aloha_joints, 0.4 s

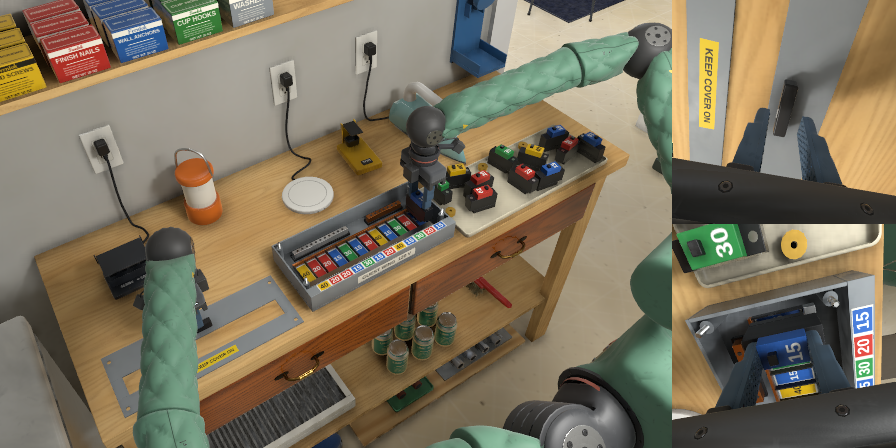R joints 119 28 -110 108 -67 77 -15, 692 -3 84, 0 0 -100, -100 4 0, 41. L joints 126 73 -123 100 -80 90 -68, 714 586 54, 0 0 -100, 100 -4 0, 28. Torso joints 512. Base. Camera -67 719 1066, 59 -37 -72, -56 -83 -3
[2.205, 1.278, -2.138, 1.743, -1.398, 1.579, -1.191, 0.25, 2.083, 0.490, -1.923, 1.893, -1.174, 1.346, -0.253, 0.37, 0.512, 0.000, 0.000, 0.000]

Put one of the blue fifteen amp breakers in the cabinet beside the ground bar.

[2.205, 1.278, -2.138, 1.741, -1.397, 1.579, -1.192, 0.25, 2.080, 0.489, -1.927, 1.895, -1.179, 1.342, -0.252, 0.29, 0.512, 0.000, 0.000, 0.000]
